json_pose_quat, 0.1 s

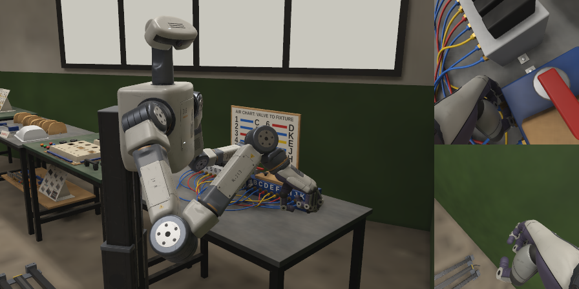R 499 -257 317, 0 0 -100, 100 0 0, 16, tips 17 25 106, 17 69 108, 6 44 74, -10 41 66, -22 40 60. L 249 712 30, 46 -20 -86, 74 -44 50, 1, tips 17 -35 106, 19 -58 107, 6 -45 63, -10 -43 56, -22 -41 51. Base. Camera 479 -1259 728, -19 96 -22, 98 20 0
{"right": {"position": [0.499, -0.257, 0.317], "rotation": [0.001, 0.708, 0.706, -0.001], "gripper": 0.016, "thumb": [0.017, 0.025, 0.106], "index": [0.017, 0.069, 0.108], "middle": [0.006, 0.044, 0.074], "ring": [-0.010, 0.041, 0.066], "little": [-0.022, 0.040, 0.060]}, "left": {"position": [0.249, 0.712, 0.030], "rotation": [0.210, 0.834, 0.486, 0.156], "gripper": 0.001, "thumb": [0.017, -0.035, 0.106], "index": [0.019, -0.058, 0.107], "middle": [0.006, -0.045, 0.063], "ring": [-0.010, -0.043, 0.056], "little": [-0.022, -0.041, 0.051]}, "base": [0.000, 0.000, 0.000]}

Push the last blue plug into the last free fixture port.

{"right": {"position": [0.500, -0.256, 0.317], "middle": [0.006, 0.044, 0.075]}, "left": {"position": [0.253, 0.716, 0.030], "rotation": [0.252, 0.819, 0.486, 0.171], "gripper": 0.000, "thumb": [0.022, -0.060, 0.086], "index": [0.024, -0.036, 0.092], "ring": [-0.010, -0.043, 0.055], "little": [-0.021, -0.041, 0.052]}}
